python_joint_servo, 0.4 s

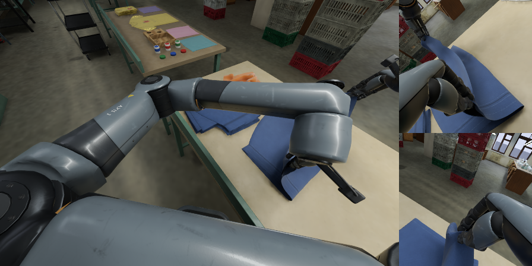R joints 70 103 -77 87 -92 38 -128, 627 -486 982, 31 19 -93, 78 -61 13, 0, tips 16 36 124, 24 52 125, 6 52 126, -13 48 121. L joints 82 10 -63 101 -127 80 -128, 324 -250 923, 0 0 -100, -64 77 0, 0, tips 15 -39 124, 24 -48 124, 6 -52 125, -13 -48 121. Torso joints 561. Base. Head 10 55. Camera 122 14 1305, 56 10 -82, 17 -99 0
right.servo_j([1.227, 1.802, -1.336, 1.515, -1.610, 0.664, -2.230])
right.gripper.move(0.000)
right.move_thumb(0.016, 0.036, 0.124)
right.move_index(0.024, 0.052, 0.125)
right.move_middle(0.006, 0.052, 0.126)
right.move_ring(-0.013, 0.048, 0.121)
left.servo_j([1.428, 0.170, -1.092, 1.756, -2.221, 1.396, -2.229])
left.gripper.move(0.000)
left.move_thumb(0.015, -0.039, 0.124)
left.move_index(0.024, -0.048, 0.124)
left.move_middle(0.006, -0.052, 0.125)
left.move_ring(-0.013, -0.048, 0.121)
torso.move(0.561)
base.move(0.000, 0.000, 0.000)
head.move(0.173, 0.959)

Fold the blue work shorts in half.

right.servo_j([1.223, 1.807, -1.338, 1.515, -1.601, 0.657, -2.238])
right.move_thumb(0.022, 0.075, 0.104)
right.move_index(0.023, 0.031, 0.115)
right.move_middle(0.006, 0.038, 0.119)
left.servo_j([1.430, 0.166, -1.094, 1.755, -2.222, 1.397, -2.225])
left.move_thumb(0.022, -0.077, 0.104)
left.move_index(0.022, -0.028, 0.114)
left.move_middle(0.006, -0.039, 0.118)
left.move_ring(-0.012, -0.048, 0.121)
base.move(0.000, 0.000, -0.004)
